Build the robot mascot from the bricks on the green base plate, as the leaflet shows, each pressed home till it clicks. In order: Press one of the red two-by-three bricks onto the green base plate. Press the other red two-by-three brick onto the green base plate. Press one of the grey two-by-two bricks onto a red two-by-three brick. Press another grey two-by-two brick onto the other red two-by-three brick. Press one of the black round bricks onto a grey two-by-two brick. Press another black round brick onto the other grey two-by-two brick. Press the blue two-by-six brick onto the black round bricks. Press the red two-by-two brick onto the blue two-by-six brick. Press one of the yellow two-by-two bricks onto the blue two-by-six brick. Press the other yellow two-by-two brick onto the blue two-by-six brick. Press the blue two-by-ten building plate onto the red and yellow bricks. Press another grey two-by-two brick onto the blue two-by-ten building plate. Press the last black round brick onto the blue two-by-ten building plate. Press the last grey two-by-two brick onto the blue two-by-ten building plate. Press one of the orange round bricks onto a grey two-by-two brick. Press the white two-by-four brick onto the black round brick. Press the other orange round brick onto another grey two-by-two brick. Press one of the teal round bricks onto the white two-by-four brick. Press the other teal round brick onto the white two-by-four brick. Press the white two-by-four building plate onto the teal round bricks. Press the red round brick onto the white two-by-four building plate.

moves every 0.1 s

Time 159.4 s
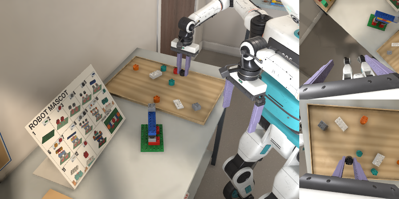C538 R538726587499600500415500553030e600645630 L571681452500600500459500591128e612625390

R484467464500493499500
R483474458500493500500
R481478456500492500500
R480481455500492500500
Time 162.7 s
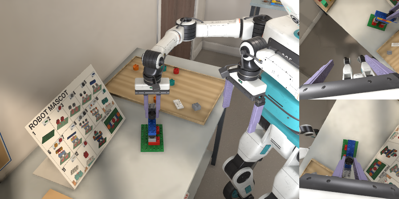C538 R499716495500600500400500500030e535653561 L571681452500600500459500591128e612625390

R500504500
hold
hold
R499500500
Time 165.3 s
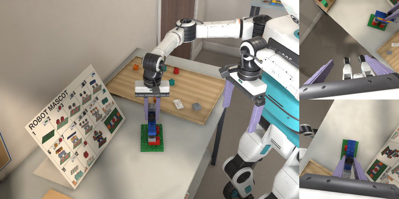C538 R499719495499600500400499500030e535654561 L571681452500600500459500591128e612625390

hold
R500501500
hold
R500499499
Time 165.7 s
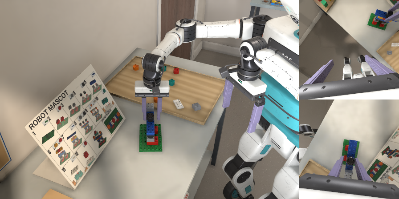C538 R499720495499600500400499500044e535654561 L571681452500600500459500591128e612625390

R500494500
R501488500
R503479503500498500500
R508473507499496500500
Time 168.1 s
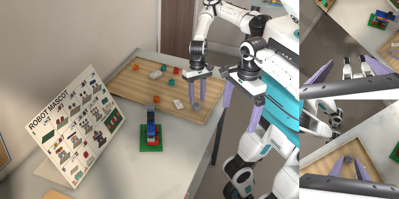C538 R553737542507598484409499459044e574652621 L571681452500600500459500591128e612625390

hold
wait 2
R500506500
R500512500
R500515500
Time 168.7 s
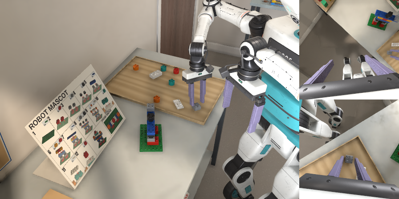C538 R553740542507598484409500459044e573652621 L571681452500600500459500591128e612625390

R500514500
R501511500
R500506500
R500503500
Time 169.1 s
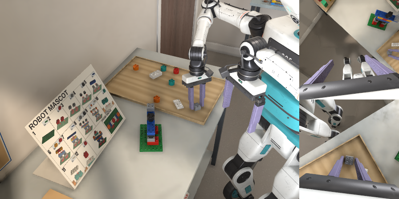C538 R553744542507598484409499459044e572654620 L571681452500600500459500591128e612625390

hold
hold
hold
R500499500500500500460
R500499500500500500460
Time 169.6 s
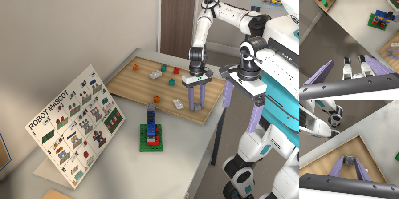C538 R553745542507598484409499459044e572654620 L571681452500600500459500591128e612625390

R499500500500500500460
hold
R500500500500500500490
R500500500500500500490
R500497500500500500490
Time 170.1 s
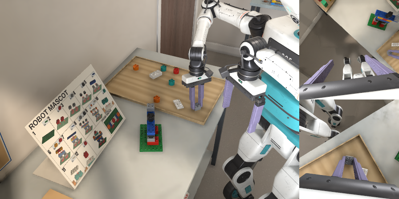C538 R552744542507598484409499459031e572654620 L571681452500600500459500591128e612625390

R500492500
R500483499
R500471499500501499500
R495462494500502499500
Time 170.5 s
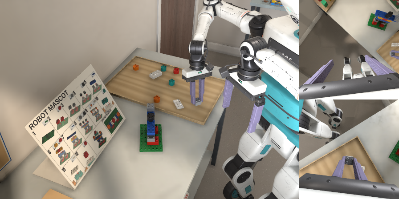C538 R552735542507598484408500460031e574652621 L571681452500600500459500591128e612625390

R489458487500504500500
R482459478501505500500
R476464471501506500500e467501477 Le500500500
R471470466500506500500
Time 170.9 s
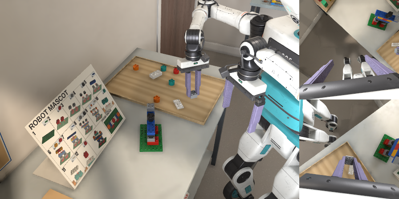C538 R543717531505599484405500468031e565652615 L571681452500600500459500591128e612625390

R469475463500506500500
R469480462499506500500
R467483461499506501500
R466485460500506501500
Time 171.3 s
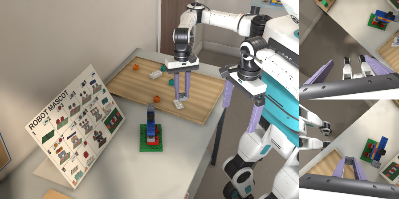C538 R529709514504598483403500477031e550652599 L571681452500600500459500591128e612625390

R466487460500507501500
R466490460499507501500
R465492460499506501500e482494458 Le500500500
R465494460500507501500
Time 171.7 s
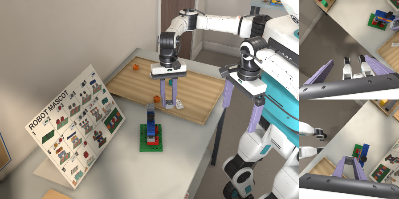C538 R514704496503598483401501486031e539651580 L571681452500600500459500591128e612625390

R465496459500507502500
R468501462499507502500
R471505467499507502500
R478511476499505501500
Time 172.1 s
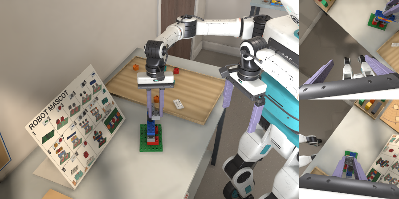C538 R502705482501599483400501496031e535650560 L571681452500600500459500591128e612625390

R487518487500504501500
R494519496
R498514499
R500508500
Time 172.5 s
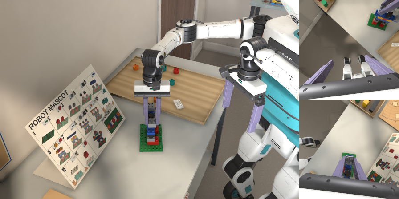C538 R499711478500599483400500499031e535652555 L571681452500600500459500591128e612625390

hold
hold
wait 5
R498507501
R496514501
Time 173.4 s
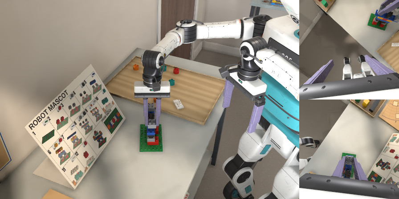C538 R499713478500599483400500499031e535653556 L571681452500600500459500591128e612625390

R497514501
R499509500
R500504500
hold
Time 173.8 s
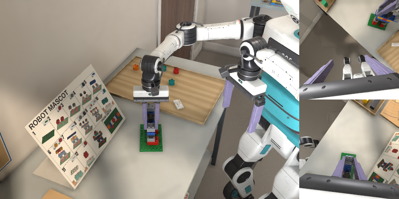C538 R498718479500599483400500499031e535655555 L571681452500600500459500591128e612625390

hold
R500502500
R500504500
R500506500
R500509500
R500512501
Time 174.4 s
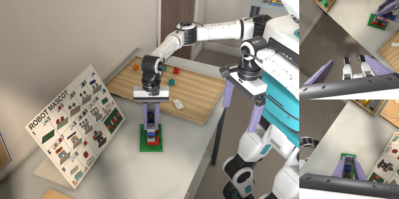C538 R498718478500598482400499499031e535656556 L571681452500600500459500591128e612625390

R500513501
R500512501
R500513501
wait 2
R500507501
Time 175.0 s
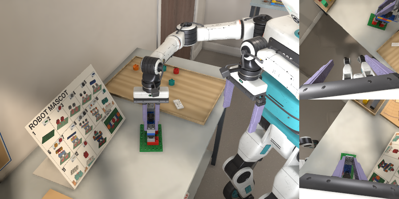C538 R498719478500598482400500499031e535656555 L572681452500600500459500591128e612625390

R500502501
R500501501
hold
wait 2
R500501501500500500514
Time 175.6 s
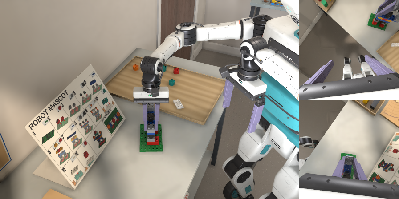C538 R498719478500598482400500499031e535656555 L571681452500600500459500591128e612625390

hold
hold
hold
hold
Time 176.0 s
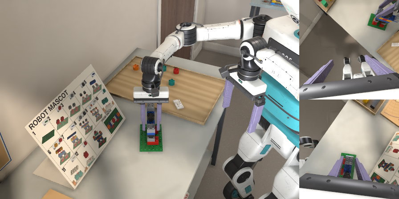C538 R498719479500598483400500499045e535656556 L571681452500600500459500591128e612625390

hold
R500498500
R500494500
R500488500
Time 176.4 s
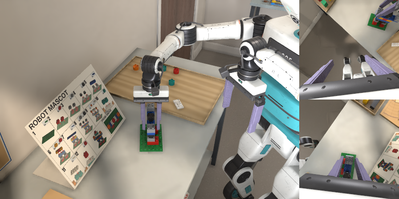C538 R498717479500598482400500499045e535655556 L571681452500600500459500591128e612625390

R500478502501498500500
R500470507501496500500
R502471522502491500500
R504478539503487500500
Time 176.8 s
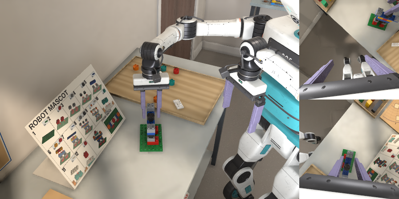C538 R498705486501599485401499489045e535650559 L571681452500600500459500591128e612625390

R505487549503487500500
R506496552503487500500
R506501552504487500500
R506505552504488500500
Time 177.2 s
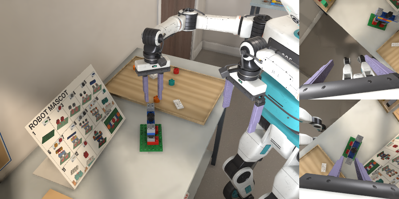C538 R501704509502599490405499470045e538649576 L571681452500600500459500591128e612625390

R505507552503488500500
R505509552503488500500
R505512550503489500500
R505515549503489501500
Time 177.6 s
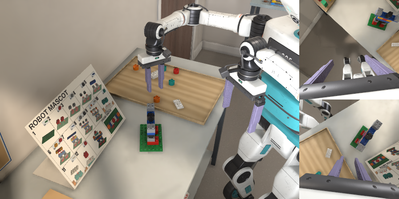C538 R503708531502600494412499453045e545651593 L571681452500600500459500591128e612625390

R505519549503489501500
R505523547503489501500
R504529541502489501500
R504534535502490501500
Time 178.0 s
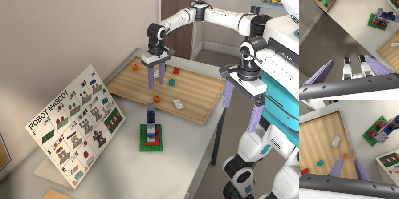C538 R505718549501600497420499440045e555653606 L571681452500600500459500591128e612625390

R503536525502492501500
R502534515502494501500
R501529507501496500500
R500524503501498500500e499501499
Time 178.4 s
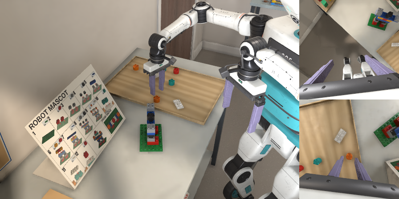C538 R506733557500600500426500433045e558655609 L571681452500600500459500591128e612625390

R499516500500499501500
R499509500
hold
hold
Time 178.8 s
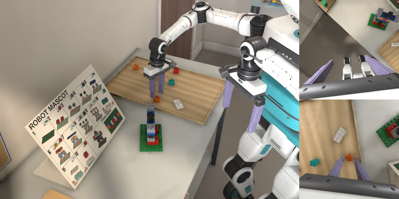C538 R506738557500600500427500432045e558656609 L571681452500600500459500591128e612625390

hold
hold
R500500500
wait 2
R500506500
R500512499
R500515499
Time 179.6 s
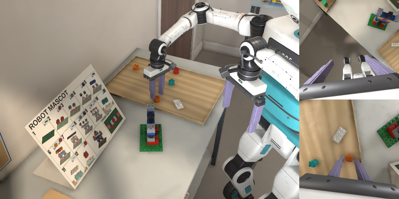C538 R506740557500600500427500432045e558656609 L571681452500600500459500591128e612625390

R500515500
R500511500
R500507500
hold
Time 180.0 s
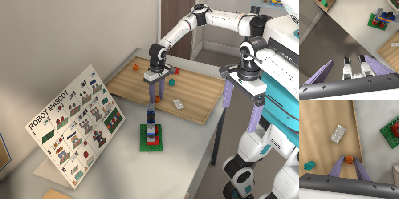C538 R505745557500600500427500432045e557658608 L571681452500600500459500591128e612625390

R500501500
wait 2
R500500500500500500460
R500500500500500500460
R500500500500500500460
hold
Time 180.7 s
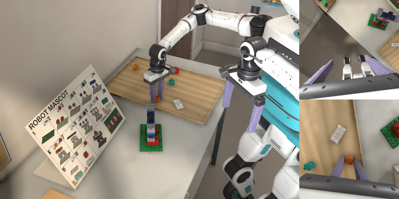C538 R506745557500600500427500432031e557658608 L571681452500600500459500591128e612625390

R500500500500500500469
hold
R500497500
R500492500
R500483499
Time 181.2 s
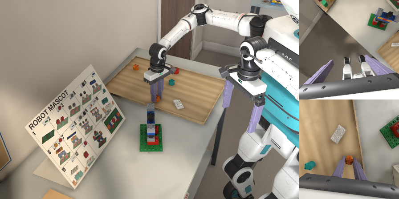C538 R505744557499600500427499432030e558657608 L571681452500600500459500591128e612625390

R500473499500501499500
R500463494500503499500
R499457486500506500500
R497458476501509500500
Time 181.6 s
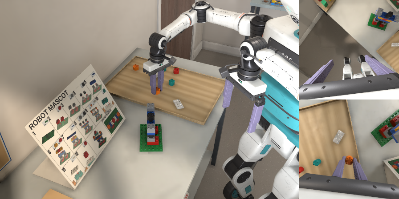C538 R505728554500600499423499436030e557654608 L571681452500600500459500591128e612625390

R496463467501510500500
R496468460500511500500
R496473456500511500500
R495478454500511500500e476492465
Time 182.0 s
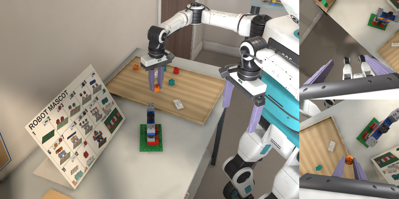C538 R504714537500600500414500449030e548652597 L571681452500600500459500591128e612625390

R495482452500511500500
R495484451499511500500
R495486450499512501500
R495489449500512501500
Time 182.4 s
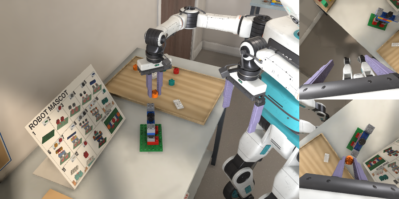C538 R502706515500600500406500466030e539649579 L571681452500600500459500591128e612625390

R494491449500512501500
R494493449499512501500
R495496450499512501500
R495500454499512501500
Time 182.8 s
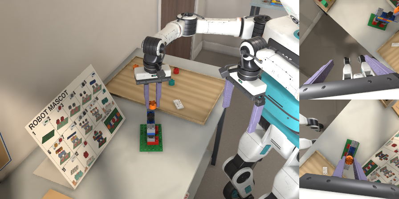C538 R499703493500600500401500484030e535647558 L571681452500600500459500591128e612625390

R495505459500512501500
R496511470500510501500
R498517484499506501500
R499518495499503501500
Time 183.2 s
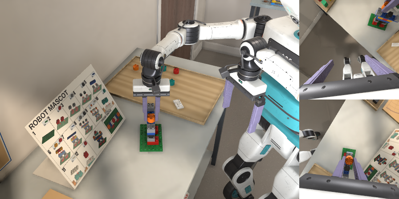C538 R498706480500600501400500498030e535648544 L571681452500600500459500591128e612625390

R500513500
R500507500
hold
hold
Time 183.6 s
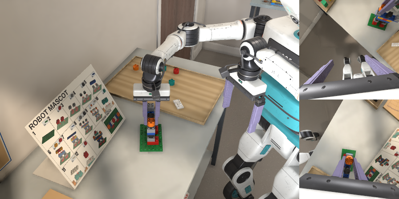C538 R498711479499600500400499499030e535650544 L571681452500600500459500591128e612625390

hold
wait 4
R500503500
R500506500
hold
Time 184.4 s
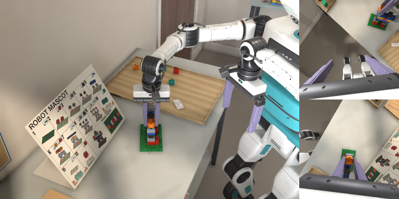C538 R498713479499600500400499499030e535651544 L571681452500600500459500591128e612625390

hold
R500500500
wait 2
R500502500
R500504500
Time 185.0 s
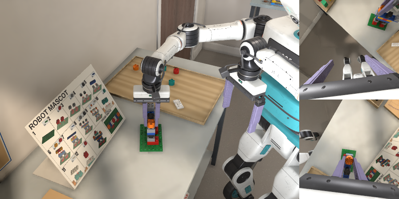C538 R498714479499600500400499499030e535651544 L571681452500600500459500591128e612625390

R500506500
R500507500
R500510500
R500512500
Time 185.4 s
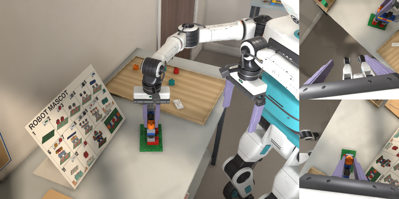C538 R498715479499600500400499499030e535652544 L572681452500600500459500591128e612625390

R500510501
R500511501
hold
hold
R500513500
R500514500
R500515501
hold
R500516501
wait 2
R499517501
R499519501
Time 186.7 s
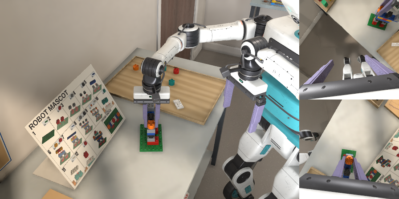C538 R498715479499600500400499499030e535652544 L572681453500600500459500591128e612625390

hold
R500520501
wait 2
R499511501
R499503501
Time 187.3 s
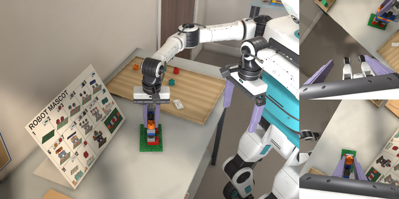C538 R498715479499600500400499499030e535652544 L572681453500600500459500591128e612625390

R500501501
hold
hold
hold
R499501500500500500514
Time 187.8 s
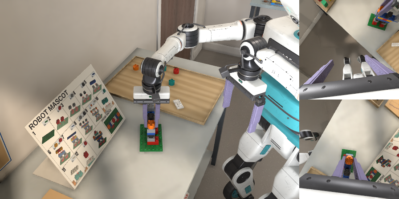C538 R498715479499600500400499499030e535652545 L571681452500600500459500591128e612625390

hold
hold
R500501500
hold
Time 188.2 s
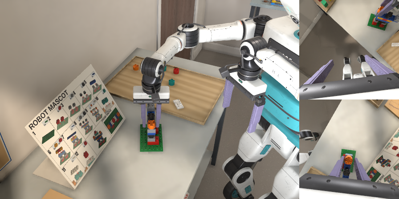C538 R498715479499600500400499500044e535652544 L571681452500600500459500591128e612625390

hold
R500499500
R500494500
R500488501
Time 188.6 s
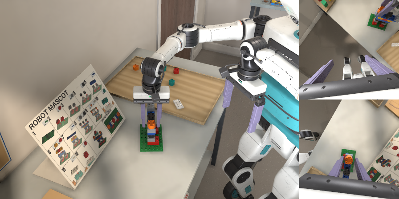C538 R498714479499600500400499499044e535651545 L571681452500600500459500591128e612625390

R500480505500503500500
R501476513500506500500
R502480529500508500500
R503489545500510500500
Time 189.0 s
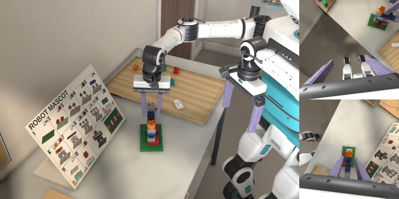C538 R498706483499600500400499505044e535648551 L571681452500600500459500591128e612625390

R503496552500510499500
R503499552500510499500
R503501552500510499500
R504502552500509499500
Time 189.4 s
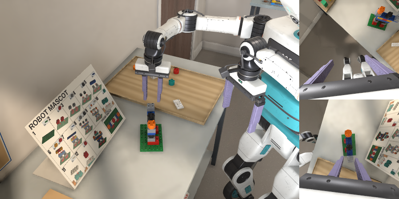C538 R499704509498600500403499523044e537649574 L571681452500600500459500591128e612625390

R504503552501508499500
R503504552501508499500
R503505552500509499500
R503505552500509499500
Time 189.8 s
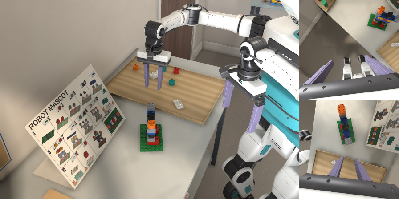C538 R501705532499600500406499535044e545650593 L571681452500600500459500591128e612625390

R503505552501508500500e523498535
R503506551501508500500e524496532
R503507551500508499500
R503508552500508499500
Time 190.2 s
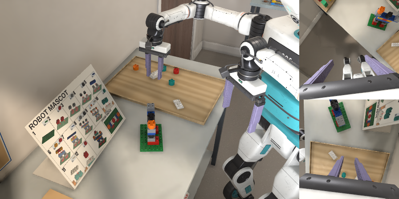C538 R502708555499600500412500547044e556649607 L571681452500600500459500591128e612625390

R503509551500508500500
R503510550500509500500
R503511551501509500500
R503513551501508500500
